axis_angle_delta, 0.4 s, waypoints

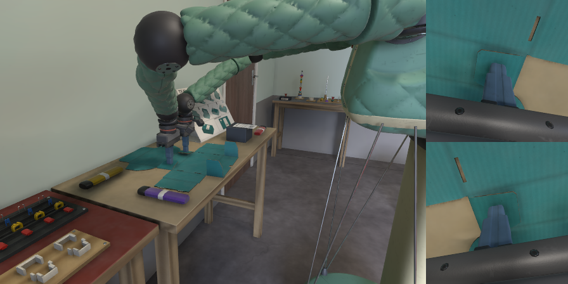R 787 -91 805, 0 0 -100, 0 100 0, 0. L 788 63 804, -1 0 -100, 0 100 0, 0. Base. Camera 296 978 1202, 31 -90 -30, -95 -32 0

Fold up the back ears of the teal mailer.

right position: -0.3 -0.6 2.0; rotation: 0.23 -0.02 0.97 0.3
left position: -0.2 0.5 2.0; rotation: -0.46 0.02 0.89 0.4
base: 0.0 0.0 0.0
